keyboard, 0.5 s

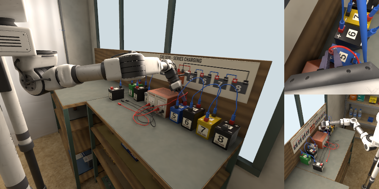R 267 283 747, 53 83 -17, -30 0 -95, 13. Base. Camera 410, 1 33 94, 100 -4 0

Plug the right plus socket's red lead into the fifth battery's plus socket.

> z12
